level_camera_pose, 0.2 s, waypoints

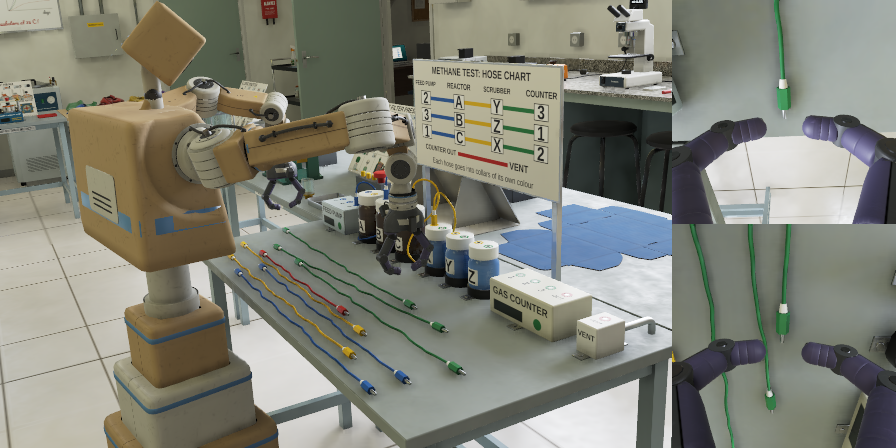R 113 552 1491, 0 100 0, 90 0 44, 26, tips 0 -22 130, 0 21 130. L -190 554 2106, 0 100 0, -90 0 -43, 26, tips 0 22 130, 0 -21 131. Base. Camera 629, -2 28 96, 100 7 0
R528638623500600500590500544026t500500500i500500500 L452638776500600500410500457026t500500500i500500500 B500500500

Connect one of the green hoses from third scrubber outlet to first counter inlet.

R528641623500600500590500544026 L452642776500600500410500457026
